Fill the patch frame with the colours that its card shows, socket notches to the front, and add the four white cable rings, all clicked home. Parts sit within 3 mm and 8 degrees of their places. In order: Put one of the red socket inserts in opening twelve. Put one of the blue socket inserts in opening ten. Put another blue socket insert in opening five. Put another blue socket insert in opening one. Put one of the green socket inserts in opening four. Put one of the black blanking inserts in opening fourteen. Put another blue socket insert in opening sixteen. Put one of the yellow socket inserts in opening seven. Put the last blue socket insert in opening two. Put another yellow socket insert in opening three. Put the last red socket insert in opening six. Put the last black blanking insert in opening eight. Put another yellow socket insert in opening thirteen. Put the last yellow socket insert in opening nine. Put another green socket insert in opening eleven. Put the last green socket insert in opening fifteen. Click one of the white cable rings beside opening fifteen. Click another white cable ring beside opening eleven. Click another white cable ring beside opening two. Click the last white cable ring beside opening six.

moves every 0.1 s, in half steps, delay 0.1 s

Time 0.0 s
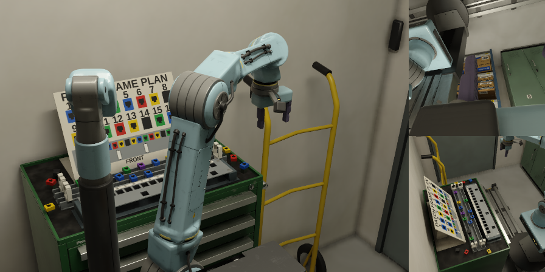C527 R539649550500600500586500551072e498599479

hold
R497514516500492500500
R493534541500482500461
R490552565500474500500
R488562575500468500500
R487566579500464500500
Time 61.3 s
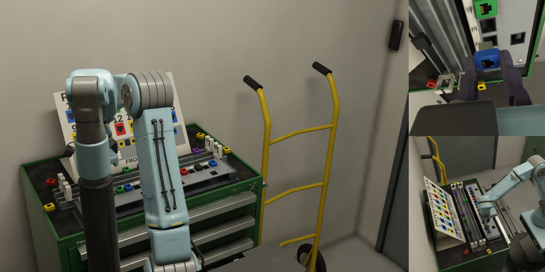C527 R427699566500600500552500414024e469609506

R497532495
hold
hold
hold
hold
hold
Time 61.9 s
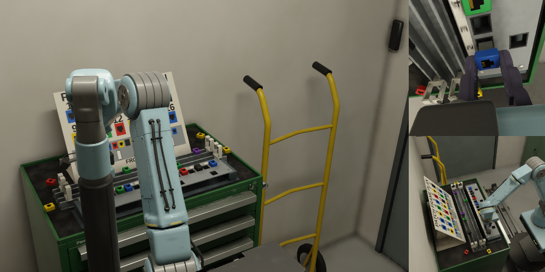C527 R424706562500600500552500414024e467610508

R500502502500502500500
R498506502
R498516502
R500526500500500498500
R500530500
R500530500500500500500
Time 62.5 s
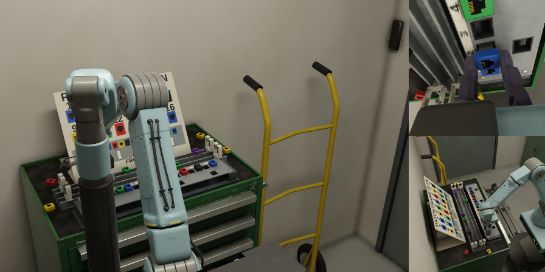C527 R424710562500600500551500414024e466611510

R500526500
R500524500
R500510502
R500498502
R500494502
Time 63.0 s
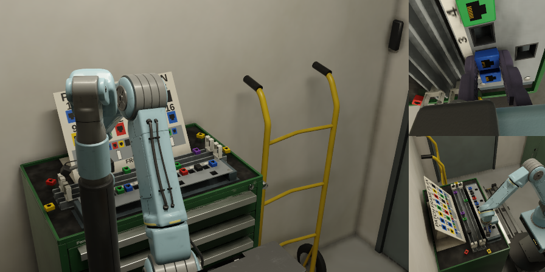C527 R424713562500600500551500414024e465612511

hold
hold
R500494502500500500510
R500494502500500500508
hold
hold
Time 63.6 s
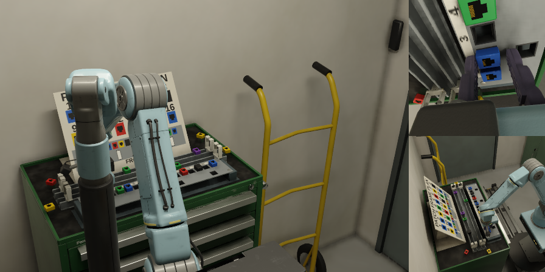C527 R424712562500600500551500414034e465612511

hold
hold
R500488502
R495476503500498500500
R488460497500488500500
R477450491500472500500e509490486
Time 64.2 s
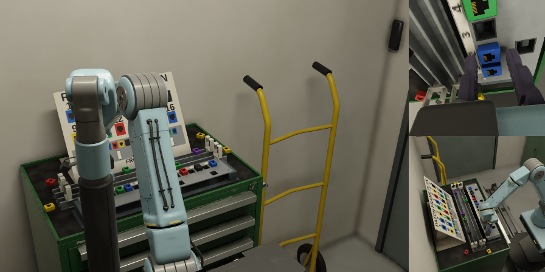C527 R424710562500600500551500414033e466611510

R464464486500454498500e503496497
R453486482500438498500
R445498478498432500500
R445500478500430500500
R445500478500430500500
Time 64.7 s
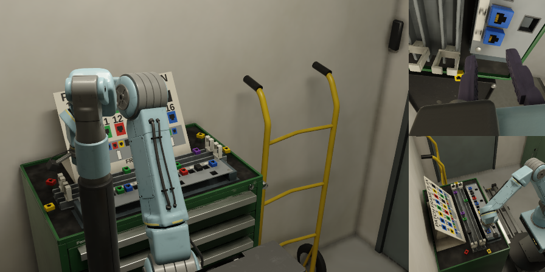C527 R415702559501600500581500441033e465610509

R445500478500430500500
R447500480500432500500
R447500479500432500500
R445500478500432500500e484518519
R447504479500432500500e483520521
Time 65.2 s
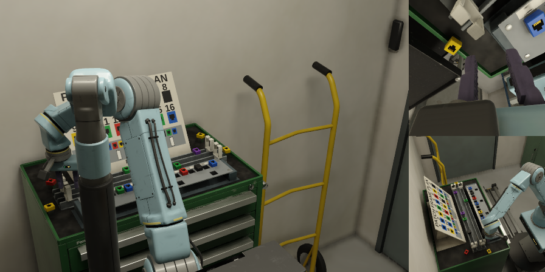C527 R400702553501600501600499504033e460614513

R451518481500434500500e477522524
R455532482502442500500e474524525
R470548489502464500500
R487554495500484500500
R498534500
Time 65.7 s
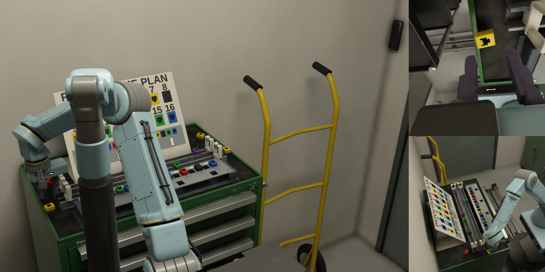C527 R386709547500600502579499561033e454620519

R500510500
hold
hold
R502504498498500502500
R502508498
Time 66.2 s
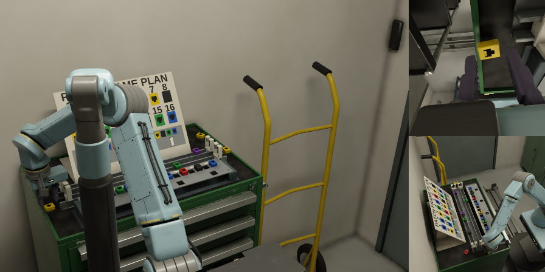C527 R385713547500600501578499562033e452622521

R504520501
R502526500
R500518500
R500506500
hold
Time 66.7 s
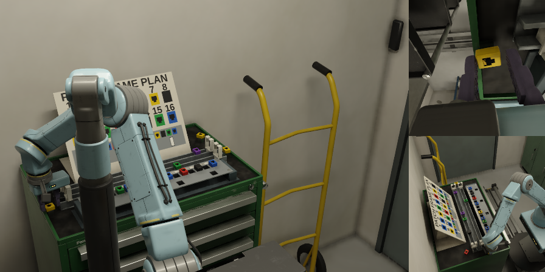C527 R386718547500600500578500562033e452623522

R500500500500500500467
hold
hold
hold
R500500500
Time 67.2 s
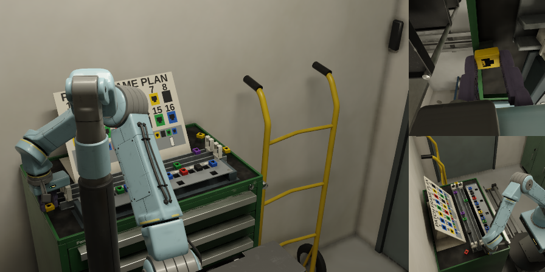C527 R386718547500600500578500562025e452623522

hold
hold
hold
R500464500
R504428501500504500500
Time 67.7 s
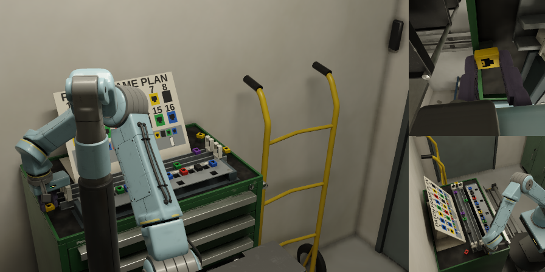C527 R386718547500600500578500562024e452623522

R521418507500522500500
R539432517498542500500
R554460524498560500500
R562486526500570500500
R564500526500572500500e532484486
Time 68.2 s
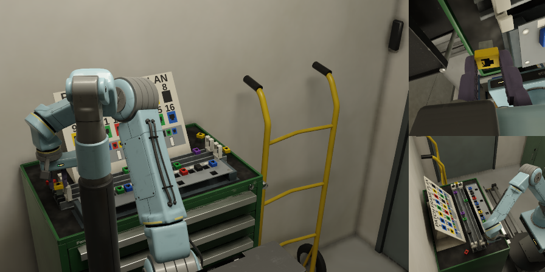C527 R394700550500600500593500537024e459615514

R566500526500572500500
R568500527500572500500
R566500526500572500500
R566500526498572500500
R566500528498574500500
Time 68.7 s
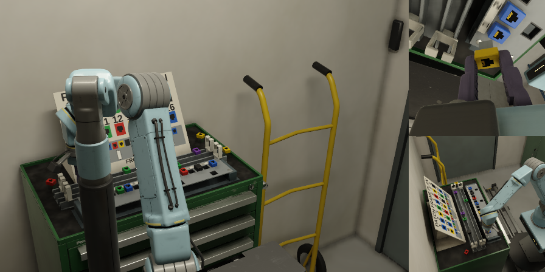C527 R414700558499600500592501462024e466611509

R566500528500574500500
R560504525500568500500
R547524518500552500500
R530540513500532498500
R513530507500516498500
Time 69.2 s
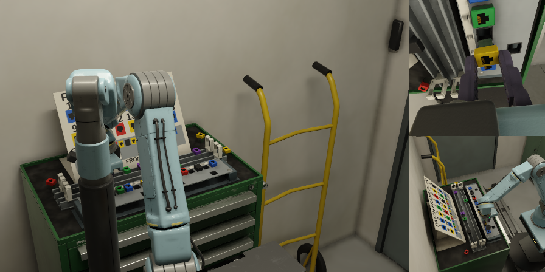C527 R429702565499600500557500418024e470609508

R504510501500504500500
hold
hold
R496498499500500498500
R492498498503500497500
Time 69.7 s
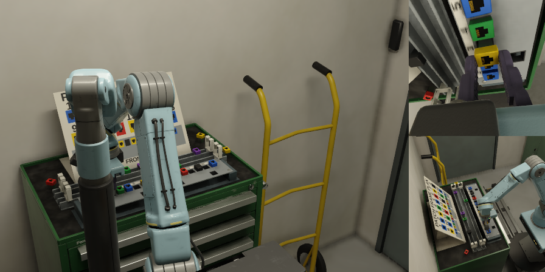C527 R430706565500600500551500414024e470610509

R494508499
R498522500
R500530502
R500530502
R500526500
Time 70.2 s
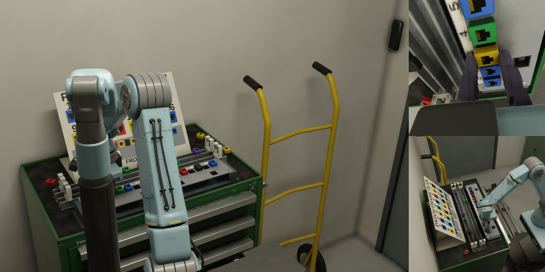C527 R429711565501600501551500414024e468611511

R500524500
R498510502e504504509
R498498502
R498494500
hold
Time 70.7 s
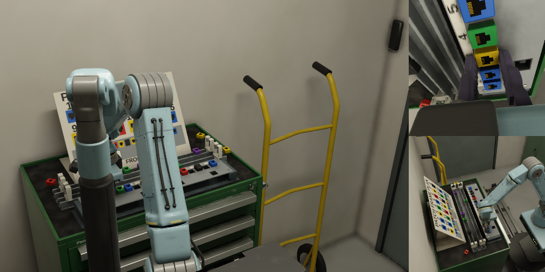C527 R430712565501600501551500414024e468611512

hold
R498494502500500500510
R498494502500500500508
hold
hold
hold
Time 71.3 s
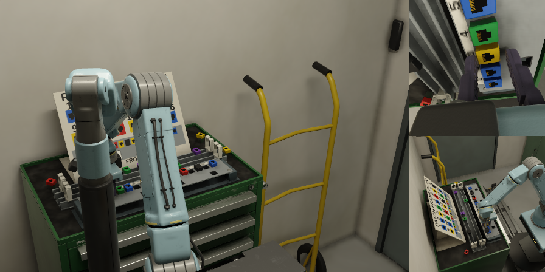C527 R429711565501600501551500414033e468611512

R502500498
hold
R500500500
hold
R500496502
R497490503
R484482509500494500500
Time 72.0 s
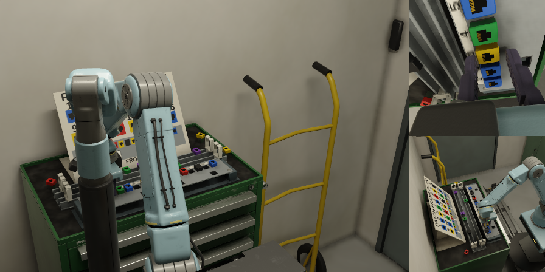C527 R429710566501600501551500414033e468611511

R460474516500484500500
R436472523500474502500
R416476529500464502500
R405480533500460502500
R405482533500460502500
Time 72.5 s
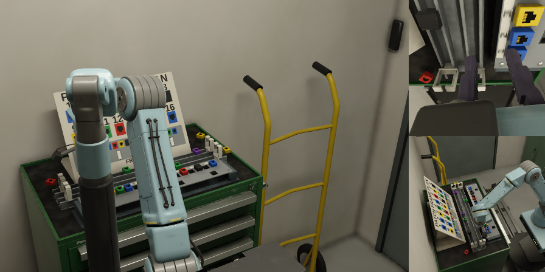C527 R416704570500600501567500425033e464614515

R405480533500460502500
R405480533500460502500
R405484531500460502500
R407488531502458502500
R418510528502464502500
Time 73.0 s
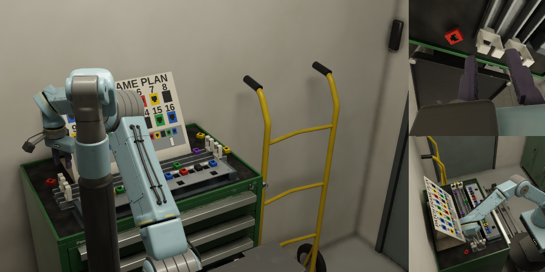C527 R390699579499600500590501456033e449627526

R442544520500476500500
R471564512500488500500e478546526
R489568506
R500550502
R500522500
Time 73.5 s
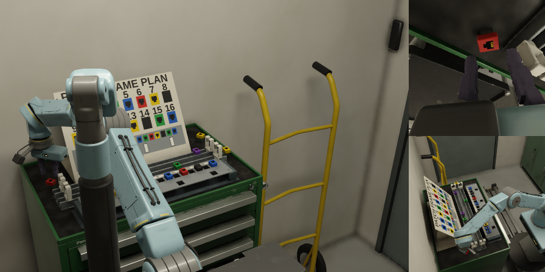C527 R376712584499600499597501475033e439642533

R502504500
hold
hold
R500504500500498498500
R502510500
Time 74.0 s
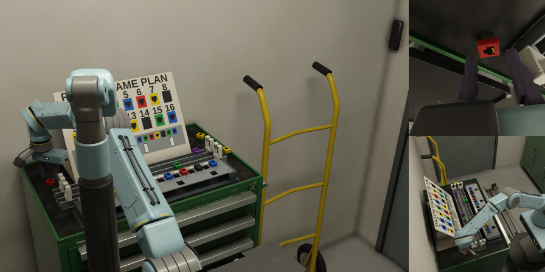C527 R376713584499600500597501475033e439642534

R502522500500500498500
R504526501
R500518500
hold
R500500500
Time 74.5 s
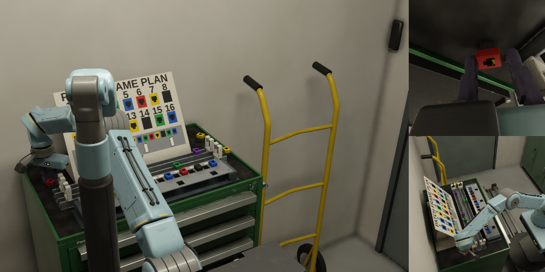C527 R377718584500600500597500475033e439644535

R500500500500500500467
hold
hold
hold
hold
hold
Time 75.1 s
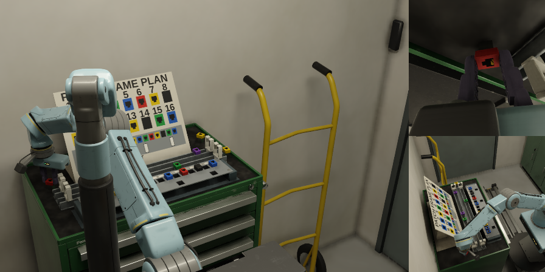C527 R377718584500600500597500475025e438644535

hold
hold
R508466500500492500500
R520436500500482500500
R545440501502460500500
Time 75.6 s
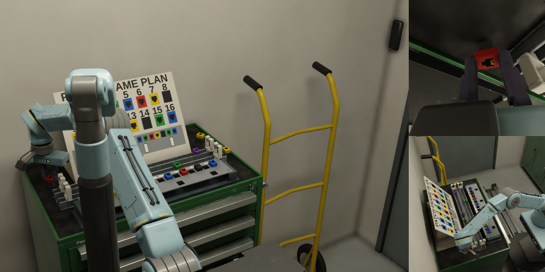C527 R378713584500600500598500480024e439642534

R565466502500438500500
R575482502500430500500
R578490498500428500500e571468503
R579494494500426498500e573470501
R581494495500426498500
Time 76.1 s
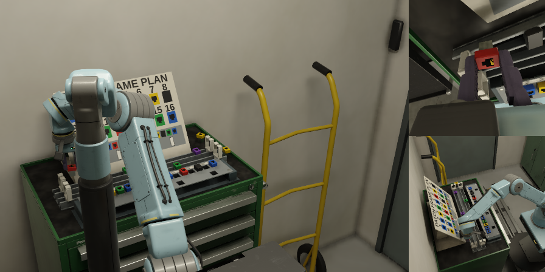C527 R397705584499600500592500538024e455632533

R580494490500428500500
R581494487500428500500
R581494483500428500500
R582494481500426498500
R582492479500426498500e572476479
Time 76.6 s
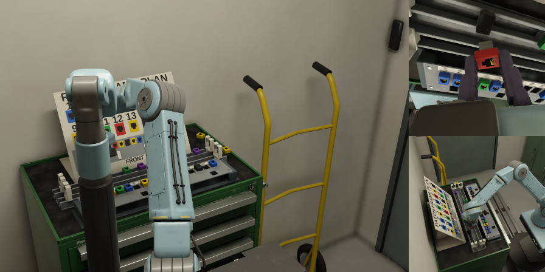C527 R419704581499600500546500589024e474623530

R583492475498428500500
R584492473498428500500
R580490470500428500500
R576488471500428500500
R569492476500432500500
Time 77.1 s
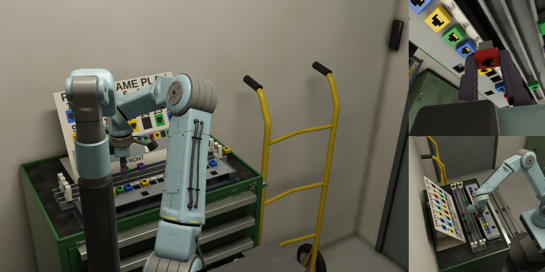C527 R442701573499600501478499598024e493616521

R548518484498452498500
R524540493498474498500
R506534499500488500500e515514517
R502512500e510508508
hold
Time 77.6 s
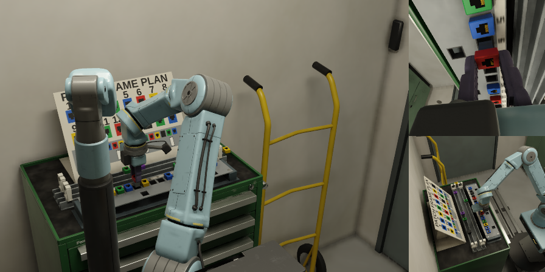C527 R450706570500600500448500586024e502616519

hold
R498502500498502500500
R498506500498502502500
R498516500
R500524500
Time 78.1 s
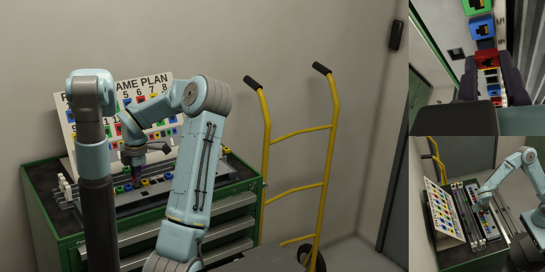C527 R450707570500600500449500586024e502617520

R498528500
R500528500
R500528500
R500524500
R500512500
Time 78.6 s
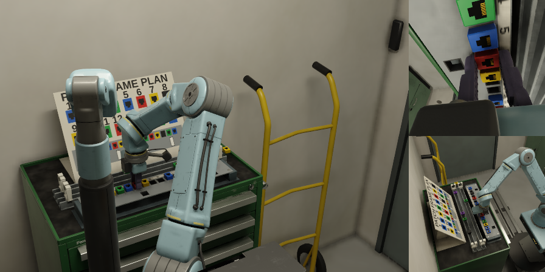C527 R450712570499600500449499586024e502619523

R500498500
R500494500
hold
hold
R500494500498500500510
R500494500500500500508
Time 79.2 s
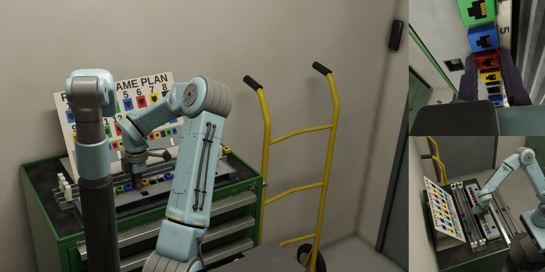C527 R450712570499600500449500586024e502619522

R498496502500500500500
hold
hold
hold
R500490500
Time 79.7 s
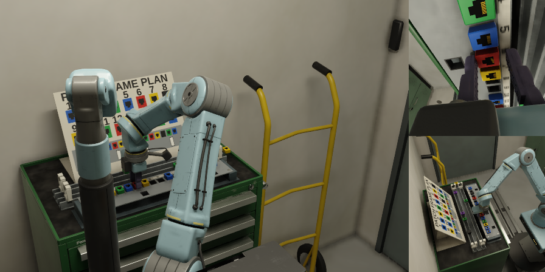C527 R450712570499600499449500586033e502618522

R496480499
R476474507
R451476520
R423492533
R410506540498500498500
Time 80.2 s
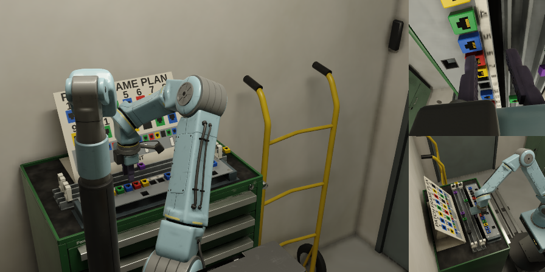C527 R442707573499600500449500586033e498618523

R403512543
R403512541e435548556
R423516533
R442522524
R468514514
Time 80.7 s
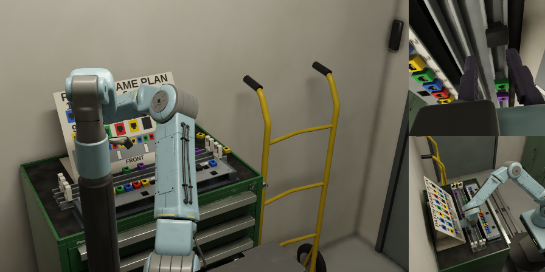C527 R419710583501600499449502586033e481630537

R491504504
hold
hold
R500504498500498500500
R500510498502498500500
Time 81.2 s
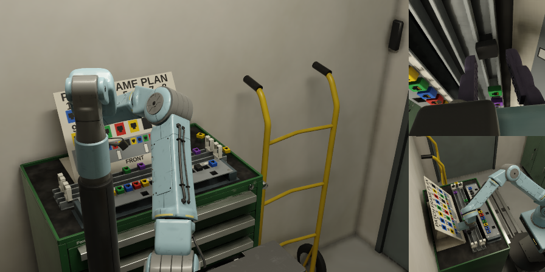C527 R416712584501600499449501586033e478632539

R500522500
R500528502
R500518502
hold
hold
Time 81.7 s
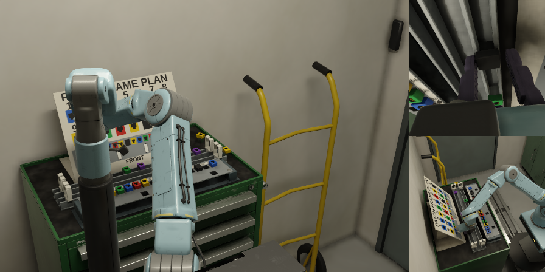C527 R416717584500600500448501586033e478634540

R500500500500498500467
hold
hold
hold
hold
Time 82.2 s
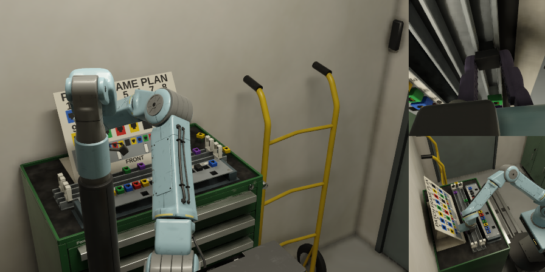C527 R416716584500600500448501585025e478634540

hold
hold
hold
R502466498
R511432498
R539424492
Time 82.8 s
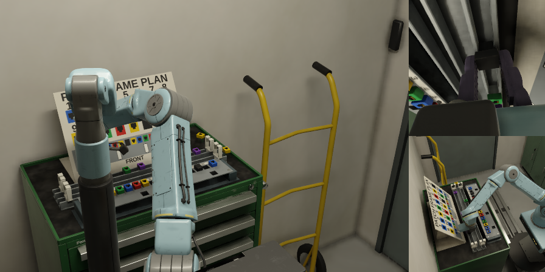C527 R416716584500600500448501585024e478633539

R568442490500502500500
R589464486e566464461
R597482484
R601492485
R604492483
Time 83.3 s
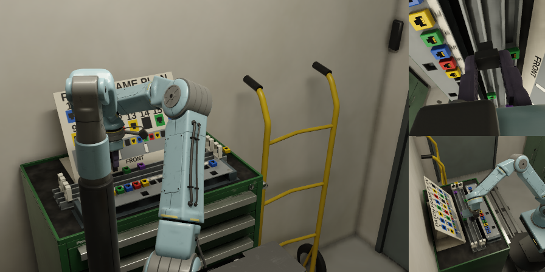C527 R432700582500600500448500586024e491622528

R601496485
R593506487
R568528490
R536544493
R513534499
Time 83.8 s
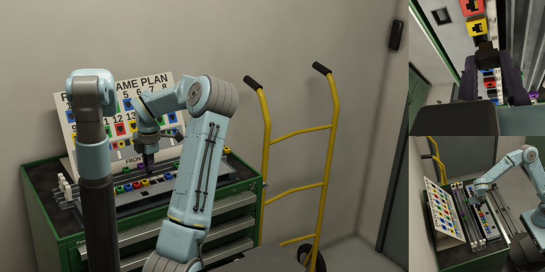C527 R460702578500600500449500586024e505616518

hold
R500500500
hold
R500502500
R500512500
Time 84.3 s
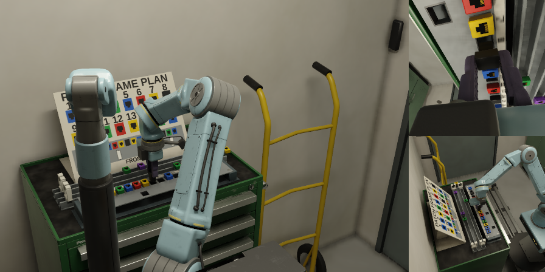C527 R462706578500600500448500586024e506617519

R500524500
R500530500e509514516
R500530500
R502532500
R500528500
